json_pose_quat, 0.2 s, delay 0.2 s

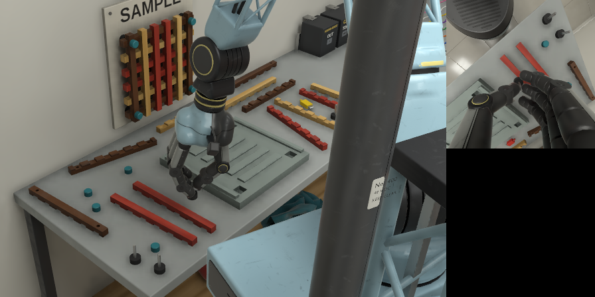R 509 94 938, 6 17 -98, 34 92 18, 1, tips 0 -13 175, 30 7 177, 0 11 178, -30 7 177. Camera -377 513 1676, 73 -40 -56, -47 -88 2
{"arm": {"position": [0.509, 0.094, 0.938], "rotation": [0.015, 0.174, 0.981, 0.089], "gripper": 0.001, "thumb": [0.000, -0.013, 0.175], "index": [0.030, 0.007, 0.177], "middle": [0.000, 0.011, 0.178], "ring": [-0.030, 0.007, 0.177]}}

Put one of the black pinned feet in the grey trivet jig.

{"arm": {"position": [0.523, -0.011, 0.928], "rotation": [0.025, 0.270, 0.959, 0.084], "gripper": 0.000, "thumb": [0.000, -0.009, 0.173], "index": [0.030, 0.006, 0.176], "middle": [0.000, 0.005, 0.176], "ring": [-0.030, 0.006, 0.176]}}
